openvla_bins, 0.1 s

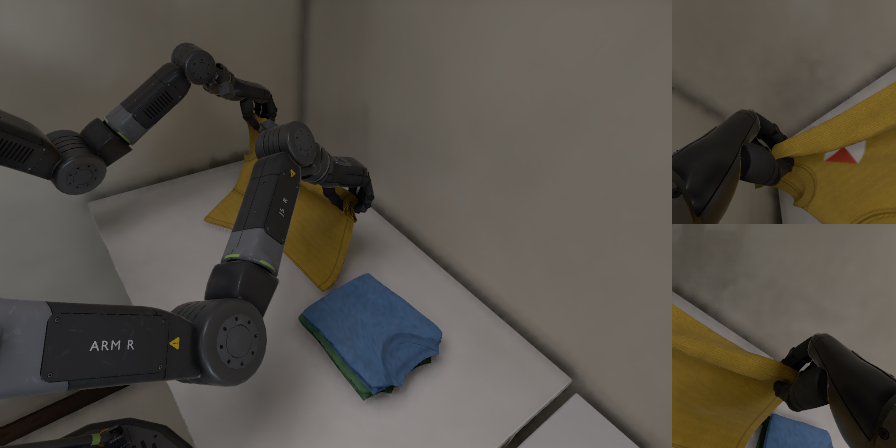R 18 -40 848, 9 68 73, 82 -47 34, 4, tips 16 40 123, 21 58 125, 4 60 125, -12 56 122, -28 57 109. L -176 -231 1051, 9 69 72, -81 47 -34, 3, tips 15 -41 123, 21 -59 125, 4 -60 125, -12 -55 122, -28 -56 109. Base. Camera 682, 8 -77 -64

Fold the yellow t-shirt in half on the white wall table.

129 126 128 129 129 127 0 128 128 128 128 128 128 128 128 128 128 128 128 128 128 128 128 127 127 128 128 128 0 128 128 128 128 128 128 128 128 128 128 128 128 128 128 128 128 128 128
